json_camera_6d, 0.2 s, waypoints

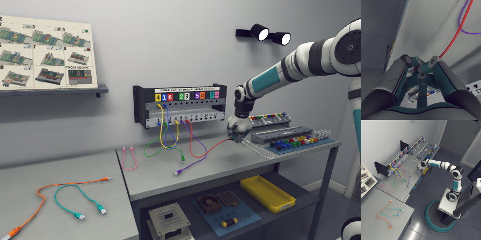R 258 99 884, 0 81 58, 2 -58 81, 13, tips 0 4 135, -14 5 115, 8 18 142, -6 20 141, 21 7 89. Base. Camera 1308, 2 -96 -27
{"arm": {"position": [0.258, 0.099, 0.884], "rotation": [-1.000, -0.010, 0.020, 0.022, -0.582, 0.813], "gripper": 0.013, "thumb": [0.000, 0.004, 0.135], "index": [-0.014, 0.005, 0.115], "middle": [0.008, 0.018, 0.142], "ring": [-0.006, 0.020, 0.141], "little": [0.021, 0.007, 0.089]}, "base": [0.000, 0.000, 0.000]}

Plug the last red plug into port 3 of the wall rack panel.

{"arm": {"position": [0.220, 0.042, 0.880], "rotation": [-0.882, 0.180, -0.437, -0.463, -0.509, 0.725], "gripper": 0.000, "thumb": [0.000, 0.018, 0.121], "index": [-0.018, 0.006, 0.108], "middle": [0.005, 0.004, 0.135], "ring": [-0.003, 0.005, 0.133], "little": [0.020, 0.006, 0.094]}, "base": [0.001, 0.000, 0.000]}
